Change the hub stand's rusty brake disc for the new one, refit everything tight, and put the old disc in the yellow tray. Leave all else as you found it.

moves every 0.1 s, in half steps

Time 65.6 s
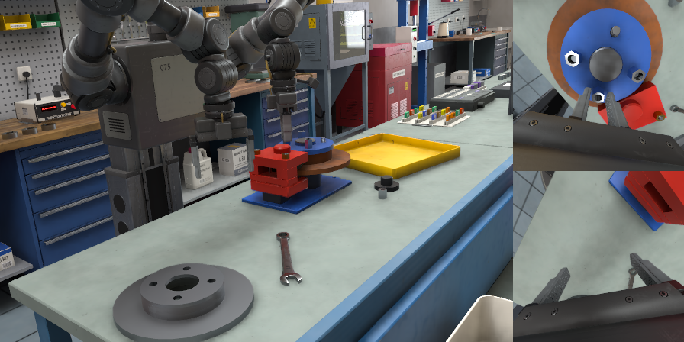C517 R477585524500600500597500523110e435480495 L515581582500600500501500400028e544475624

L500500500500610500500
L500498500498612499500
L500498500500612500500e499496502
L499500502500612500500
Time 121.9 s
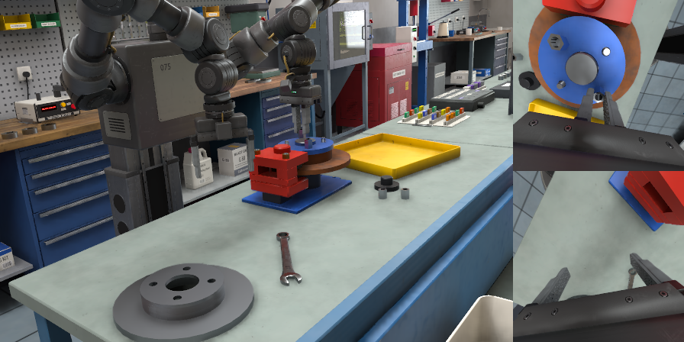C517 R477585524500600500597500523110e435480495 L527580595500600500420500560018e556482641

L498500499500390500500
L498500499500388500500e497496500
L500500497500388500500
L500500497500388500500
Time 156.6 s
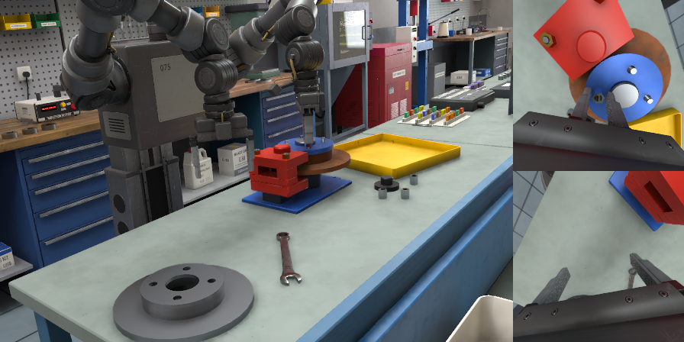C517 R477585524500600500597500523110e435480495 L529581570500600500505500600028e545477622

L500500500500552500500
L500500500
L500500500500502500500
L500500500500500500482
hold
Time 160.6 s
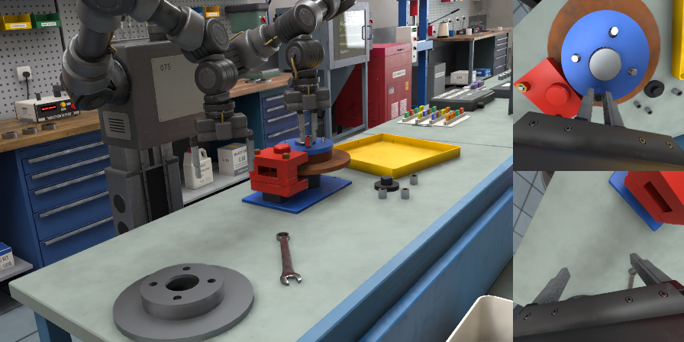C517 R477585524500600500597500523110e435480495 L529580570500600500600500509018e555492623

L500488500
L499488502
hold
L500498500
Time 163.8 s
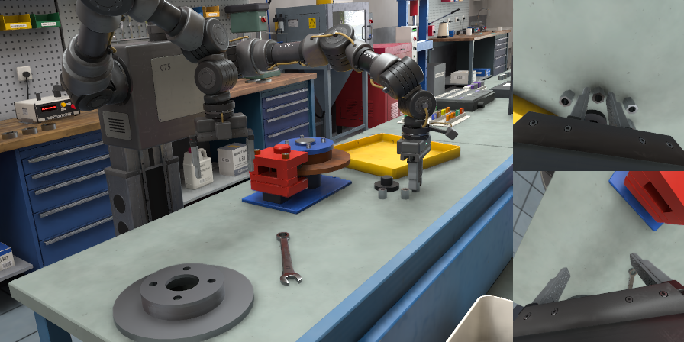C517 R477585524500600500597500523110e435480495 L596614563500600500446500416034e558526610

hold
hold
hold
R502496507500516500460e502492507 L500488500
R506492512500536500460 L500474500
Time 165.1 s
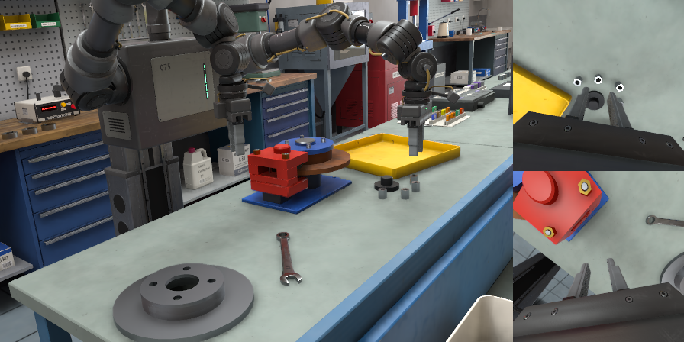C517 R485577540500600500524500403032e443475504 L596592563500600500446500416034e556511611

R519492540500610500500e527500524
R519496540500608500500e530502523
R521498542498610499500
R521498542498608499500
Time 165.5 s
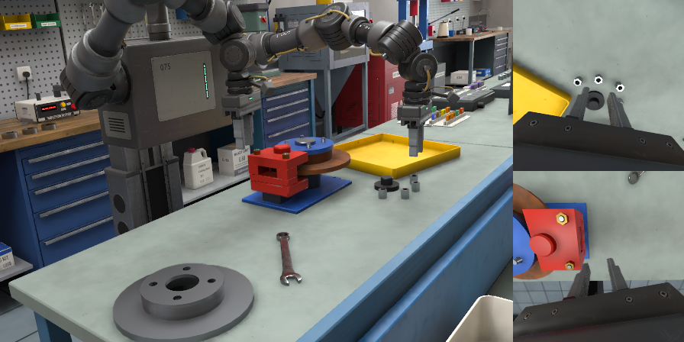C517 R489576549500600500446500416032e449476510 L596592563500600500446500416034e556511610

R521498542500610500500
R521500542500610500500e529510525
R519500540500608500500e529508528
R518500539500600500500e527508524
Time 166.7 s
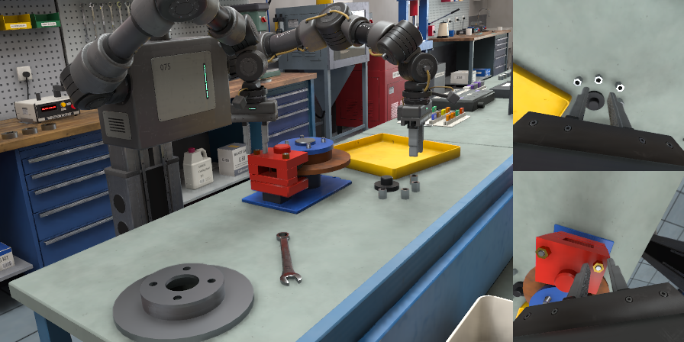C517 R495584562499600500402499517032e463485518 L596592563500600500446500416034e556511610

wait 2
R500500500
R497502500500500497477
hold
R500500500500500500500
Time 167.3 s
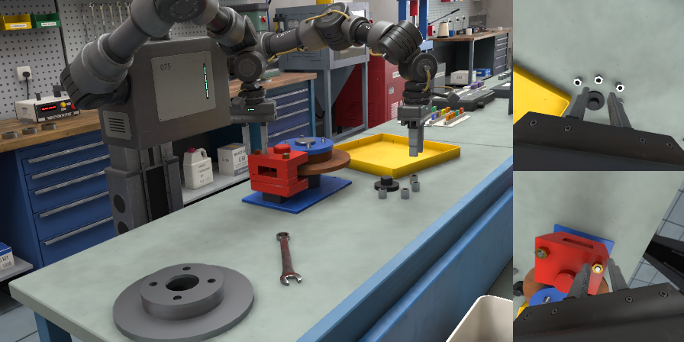C517 R495584562501600500402501517032e463485517 L597592563500600500446500416034e556511610

hold
hold
hold
hold
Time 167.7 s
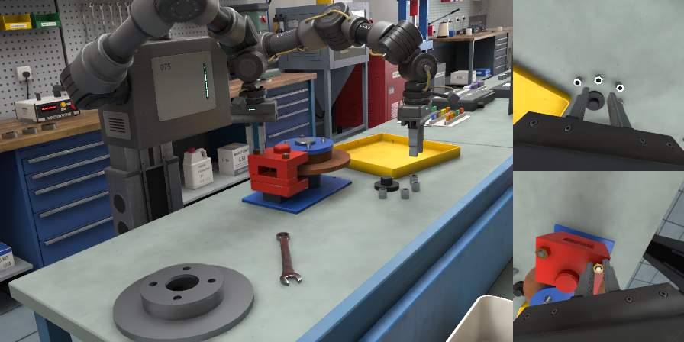C517 R495584562500600500402500517016e463485517 L597592563500600500446500416034e556511610

R497500500
R497500500500494500500
R497500500500466500500
R497500500500434500500e497490508
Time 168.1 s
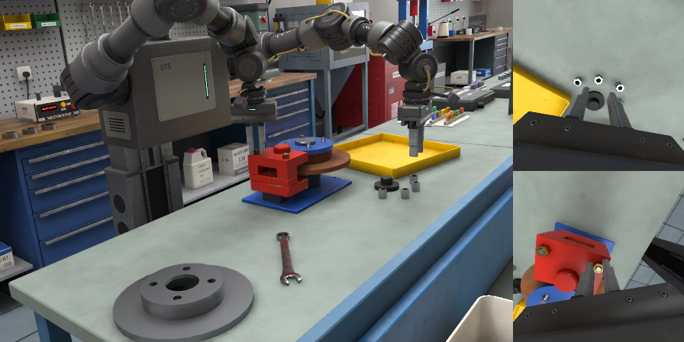C517 R495584562500600500400500508016e463485517 L597592563500600500446500416034e556511610

R497500500500408500500
R497500500500394500500
R497500500500388500500e497486510
R497500500500388500500
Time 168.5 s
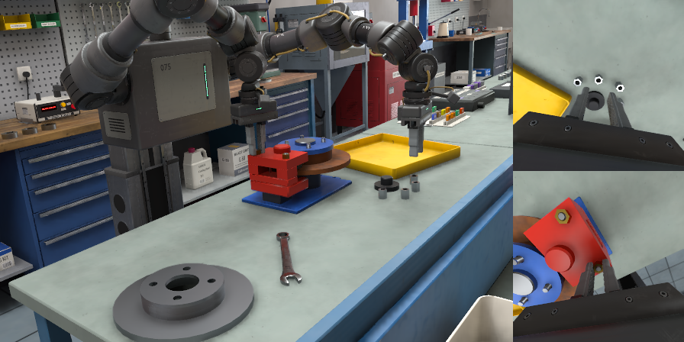C517 R495584562501600500421500438016e462482519 L597592563500600500446500416034e556511610

R497500500499386502500
R497500500499386502500e497486513
R497500500500388500500
R497500500500388500500
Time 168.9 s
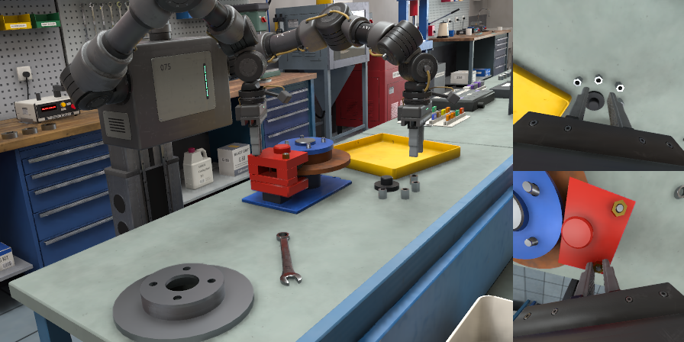C517 R495584562501600500493500400016e462480522 L597592563500600500446500416034e556511610

R497500500500388500500e496486512
R497500500500388500500
R497500500499388502500
R497500500499388502500e496486515
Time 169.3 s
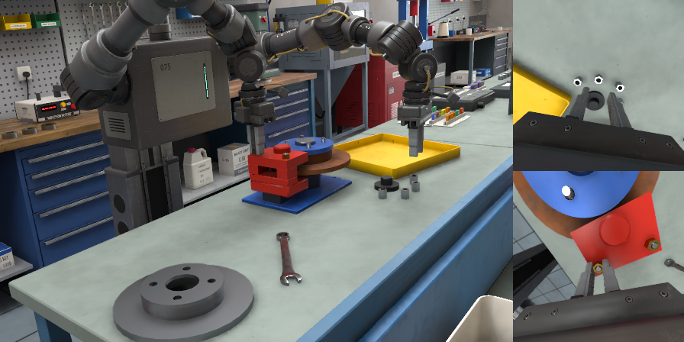C517 R495584562501600500569499428016e461477524 L597592563500600500446500416034e556511610

R497500500500388500500
R497500500502388501500
R497500500499388502500e499486514
R497500500499388502500
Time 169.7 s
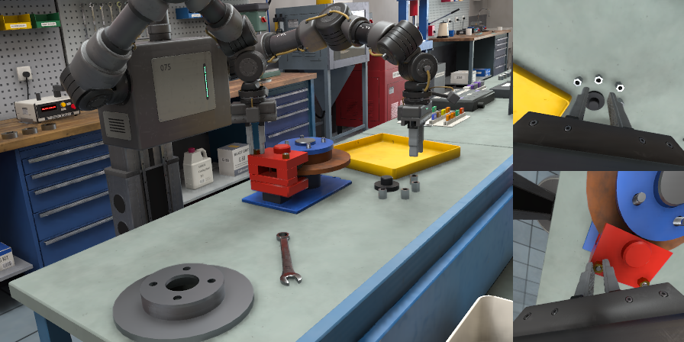C517 R495584562501600500600499503016e460475527 L597592563500600500446500416034e556511610

R497500500499388502500e498486516
R498500499502392501500
R498500499500402503500
R498500499499418502510e498490516
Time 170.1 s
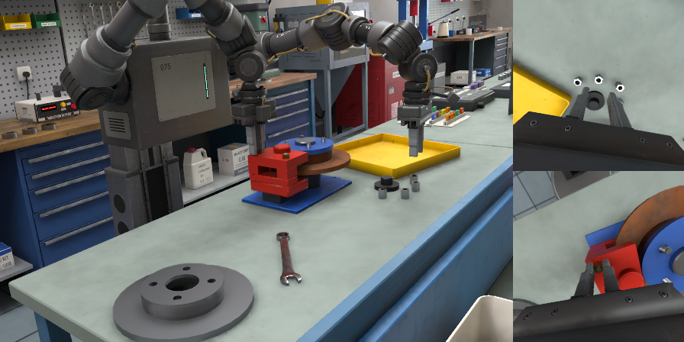C517 R495584562500600500567500574016e460473529 L597592563500600500446500416034e556511610

R498500499500452500500
hold
R498500499500498500500
R500500500500506500500
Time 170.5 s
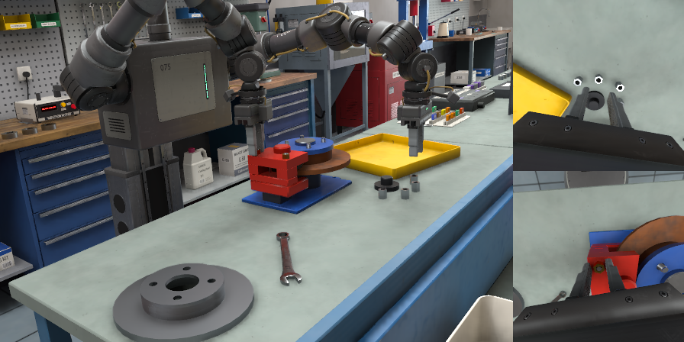C517 R495584562500600500550500587026e459472530 L596592563500600500446500416034e556511610

R499500502500536500500
R500500503500570500500
R500500500500594500500e503506492
R501500498500606500500
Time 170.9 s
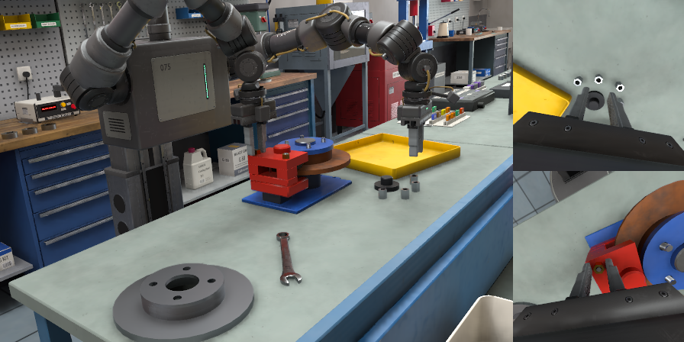C517 R495584562500600500583500556026e460473529 L597592563500600500446500416034e556511610

R500498500498610499500
R500500500500612500500
R498500499500612500500e501512488
R500500500500610500500
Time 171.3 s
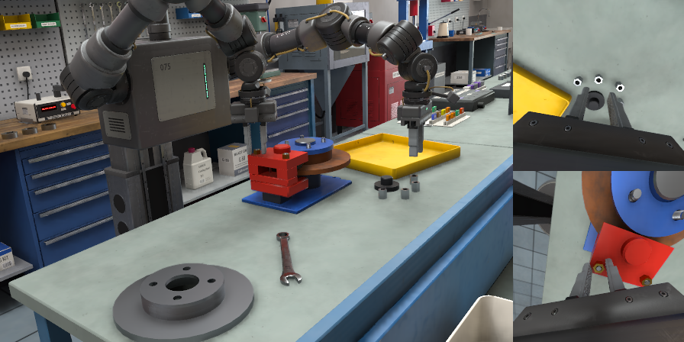C517 R495584562500600500597500476026e460475525 L597592563500600500446500416034e556511610

R499500502500610500500
R499500502500610500500e505510491
R498500499500612500500
R500500500500612500500
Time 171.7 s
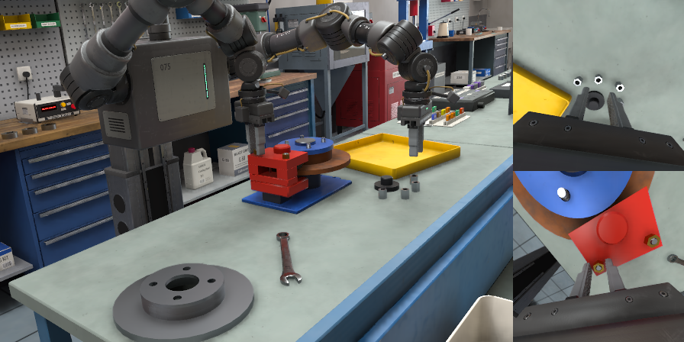C517 R495584562500600500547500412026e461478523 L597592563500600500446500416034e556511610

R500500500500610500500e503510492
R500500500499612502500
R500500500499612502500
R500500500498612499500
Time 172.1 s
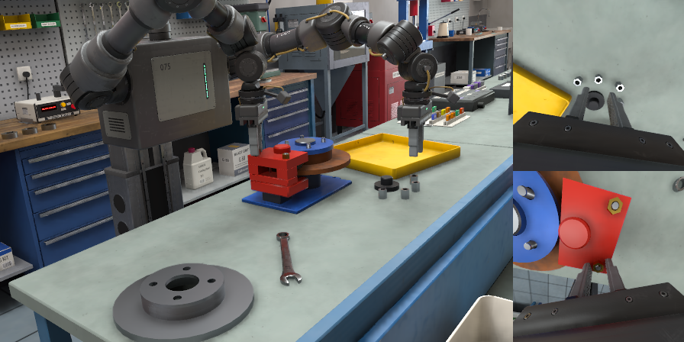C517 R495584562500600500467500406026e462481521 L596592563500600500446500416034e556511610

R500500500498612499500e501508493
R500500500500610500500
R500498500500610500500
R500498500500610500500e503510492
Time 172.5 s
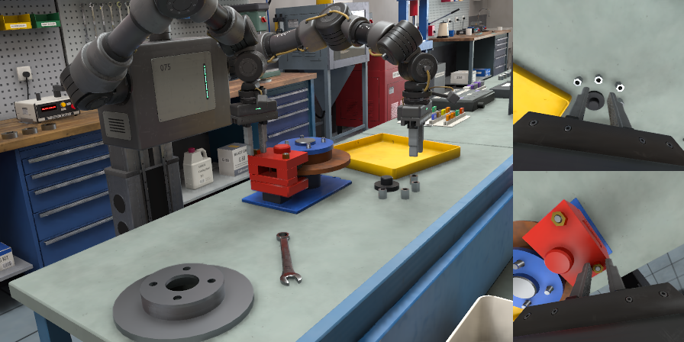C517 R495584562500600500408500461026e462484518 L596592563500600500446500416034e556511610

R500500500500610500500
R499500502500612500500
R499500502500612500500e502510494
R500500500500610500500
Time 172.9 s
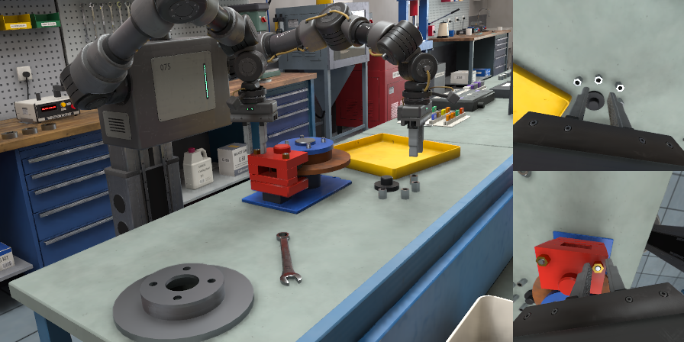C517 R495584562500600500409500542026e463486517 L597592563500600500446500416034e556511610

R498500499500600500500
R498500499499586502500
R500500500500550500500
R500500500500518500500
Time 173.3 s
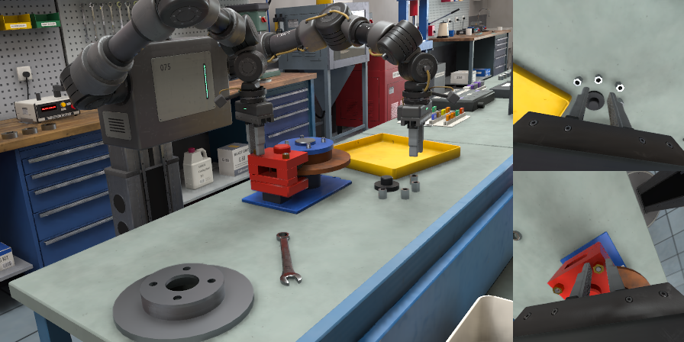C517 R495584562500600500449500586026e464488515 L597592563500600500446500416034e556511610

hold
R499500502500500500483
hold
hold
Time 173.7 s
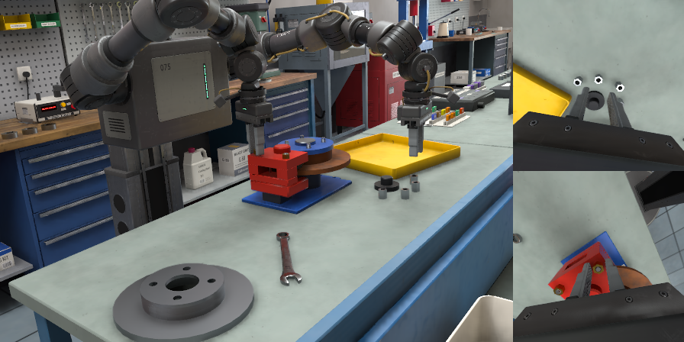C517 R495584562500600500450500587019e464488515 L596592563500600500446500416034e556511610

hold
hold
hold
R499500502500500500493
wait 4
R499500502500464500500e498490506
R499500502500426500500
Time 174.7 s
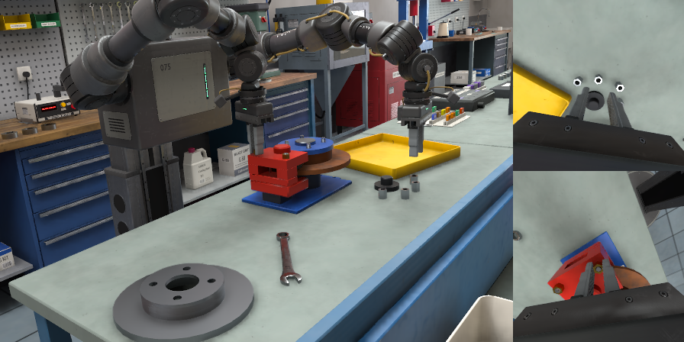C517 R495584562500600500442500581016e463487516 L597592563500600500446500416034e556511610

R499500502500404500500
R499500502500394500500e498488509
R499500502500390500500
R499500502500388500500
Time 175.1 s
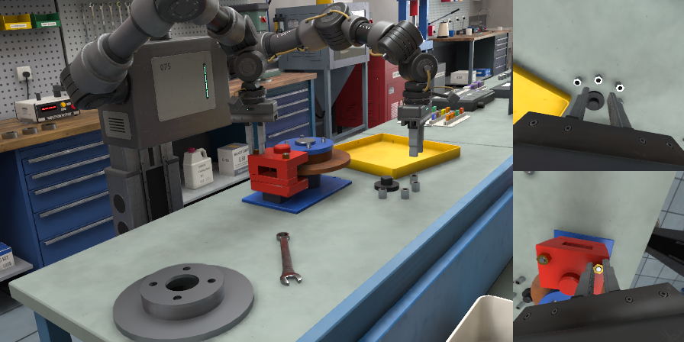C517 R495584562500600500402500519016e463485517 L597592563500600500446500416034e556511610

R498500503500388500500e496486512
R498500503500388500500
R498500503500386500500
R496500502500386500500e497486510
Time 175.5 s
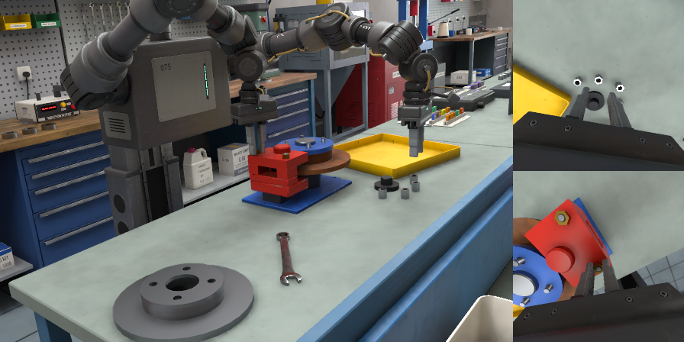C517 R496584562501600500420500440016e462482519 L597592563500600500446500416034e556511610

R496500502499388502500
R496500502499390502500
R496500502502388501500e496488512
R494500501502386501500
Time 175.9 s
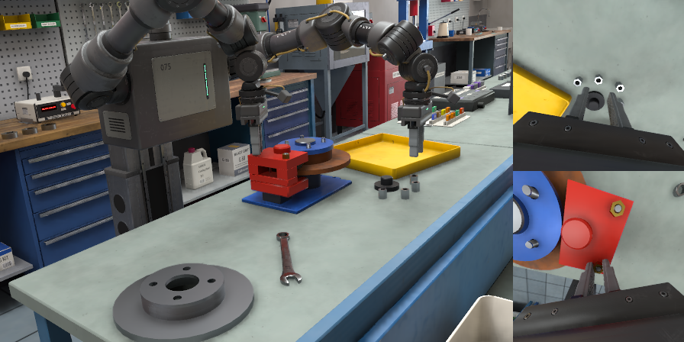C517 R496584562501600500491500400016e461479522 L597592563500600500446500416034e556511610

R494500501499388502500
R496500499499388502500
R496500499500388500500e496486512
R496500499500388500500
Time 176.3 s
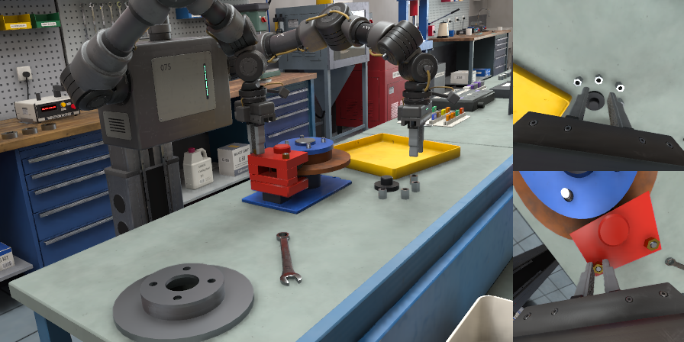C517 R496584562501600500568500427016e461477524 L597592563500600500446500416034e556511610

R496500499499388502500
R497500498499390502500
R497500498499388502500e496486515
R497500498499386502500
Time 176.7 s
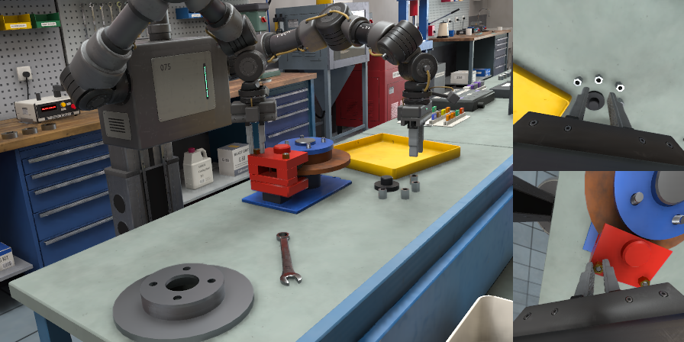C517 R495584562501600500600499501016e460475526 L597592563500600500446500416034e556511610

R497500498499388502500
R498500499499390502500e498486516
R498500499499402502500
R498500499500414500510
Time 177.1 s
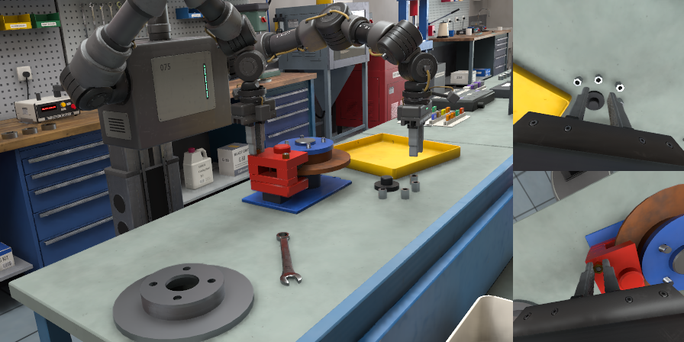C517 R495584562500600500569500572016e459472529 L596592563500600500446500416034e556511610

R498500499500448500500
hold
hold
R500500500499506502500
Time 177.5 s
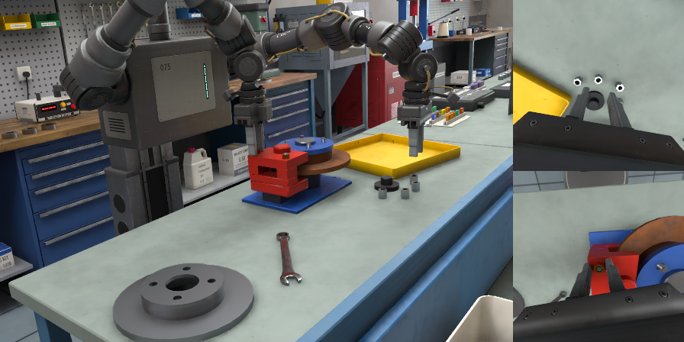C517 R495584562500600500551500586026e459472530 L596592563500600500446500416034e556511610

R500500500500536500500e500500503
R500500500500570500500
R500498500500594500500
R500500500500606500500
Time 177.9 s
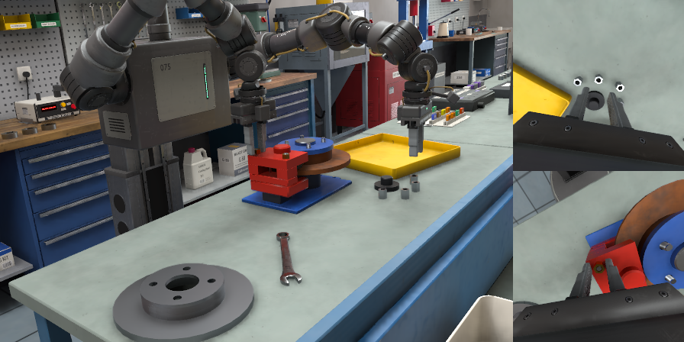C517 R495584562500600500583500556026e459473529 L597592563500600500446500416034e556511610

R500500500500612500500e501510488
R500500500500612500500
R500500500498610499500
R500500500498610499500
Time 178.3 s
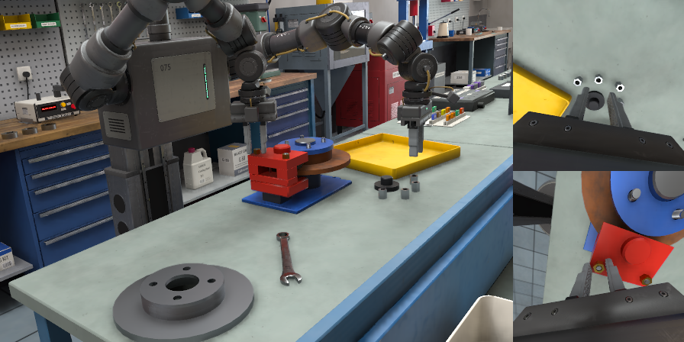C517 R495584562500600500597500476026e460476526 L597592563500600500446500416034e556511610

R500500500500610500500e503508490
R500500500500610500500
R500500500500612500500
R499500502500612500500e503510490
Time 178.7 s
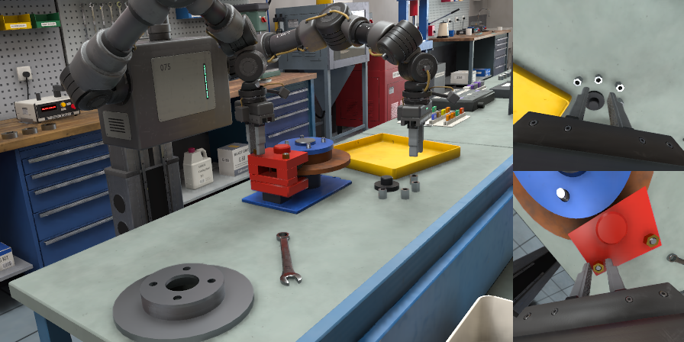C517 R495584562500600500547500412026e461478523 L596592563500600500446500416034e556511610

R499500502500610500500
R498500499498612499500
R500498500500612500500
R500500500500610500500e502510494
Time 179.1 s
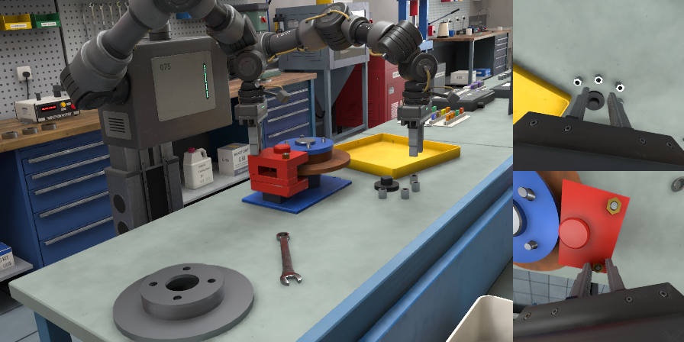C517 R495584562500600500466500406026e462481520 L596592563500600500446500416034e556511610

R500500500500610500500
R499498502500610500500
R500500500500610500500e503510492
R500502500499610502500
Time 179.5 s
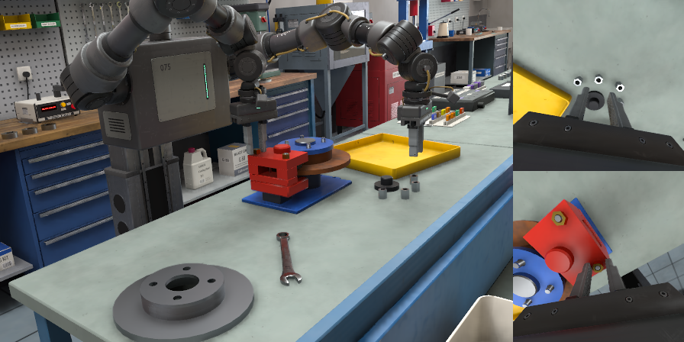C517 R495584562500600500408500462026e462483518 L597592563500600500446500416034e556511610

R500500500499610502500
R500498500500614500500e502510494
R500500500498612499500
R499500502498610499500
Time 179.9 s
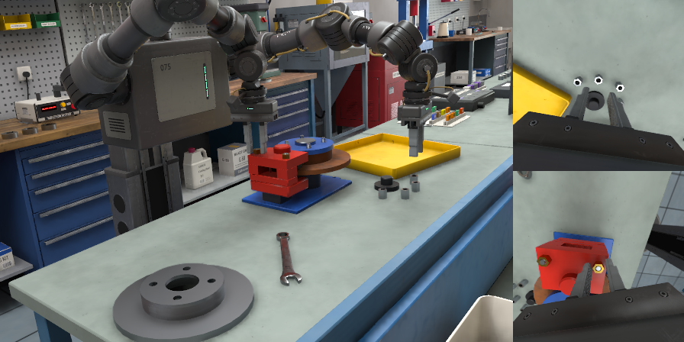C517 R495584562500600500410500543026e463485517 L597592563500600500446500416034e556511610

R499500502500600500500
R498500499500586500500e501508493
R498500499500550500500
R500500500500518500500
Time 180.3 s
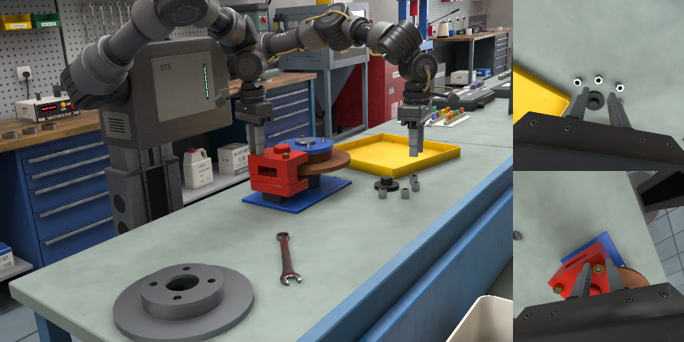C517 R495584562500600500450500586026e463487516 L597592563500600500446500416034e556511610

hold
R500500500500500500483
hold
hold
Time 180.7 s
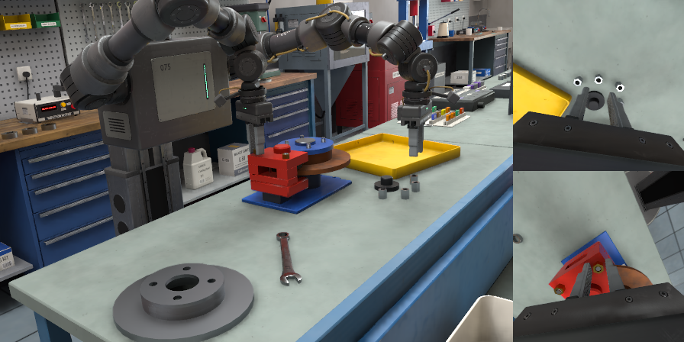C517 R495584562500600500451500587019e463488516 L597592563500600500446500416034e556511610

hold
hold
hold
R499500502500464500493
R499500502500426500500
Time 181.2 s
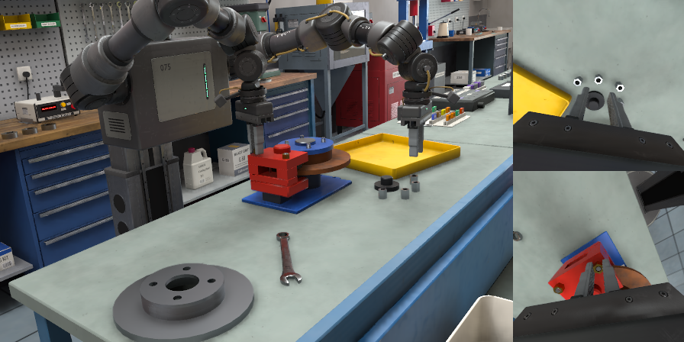C517 R495584562500600500443500582016e463487516 L597592563500600500446500416034e556511610

R499498502500402500500e497486508
R499498502500394500500
R499498502500390500500
R499498502502388501500e495486509
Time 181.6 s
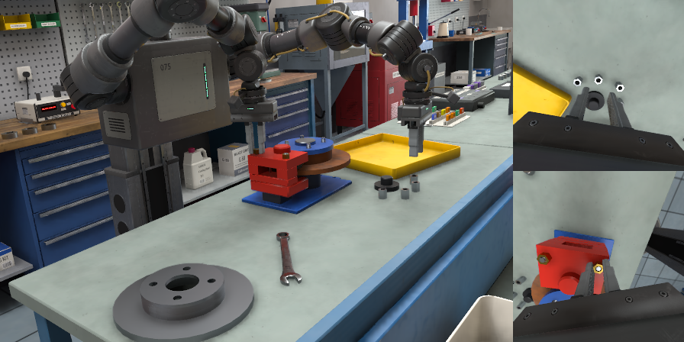C517 R495584562501600500402501519016e463485517 L597592563500600500446500416034e556511610

R497498500502388501500
R497498500500388500500
R497498500500388500500e497486513
R497498500500388500500
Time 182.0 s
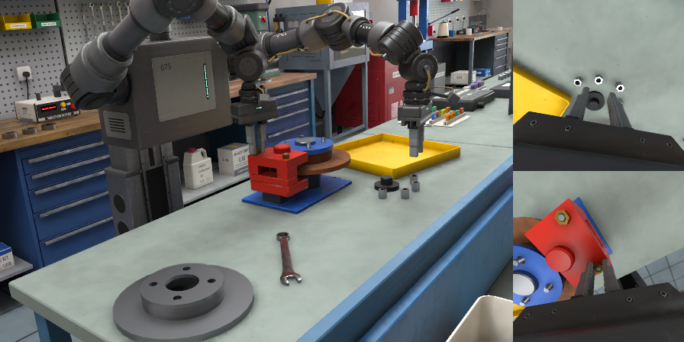C517 R495584562500600500420500440016e462482519 L597592563500600500446500416034e556511610

R497498500500388500500
R497498500500388500500e496486512
R497498500500388500500
R497498500500388500500
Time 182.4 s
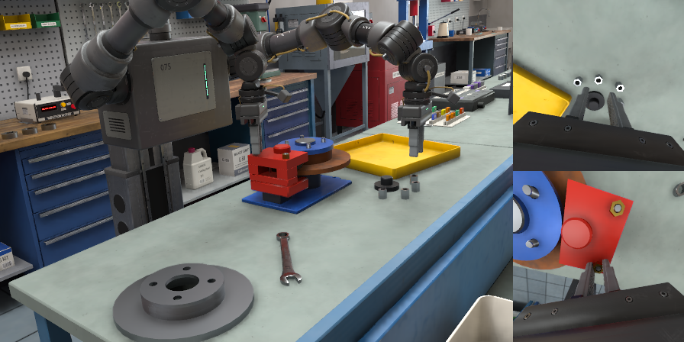C517 R495583562500600500491500400016e461479522 L597592563500600500446500416034e556511610

R497500500500388500500e496488512
R496500499500390500500
R496500499500390500500
R496500499499390502500e497486513
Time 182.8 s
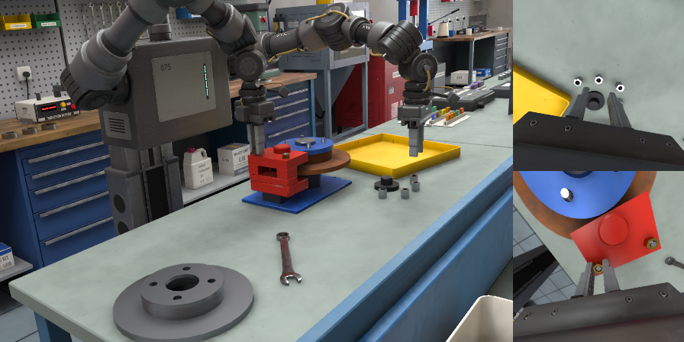C517 R495583562501600500567500426016e460477524 L597592563500600500446500416034e556511610

R496500499499388502500
R496500499500390500500
R497500498499388502500e497488513
R498500499499388502500
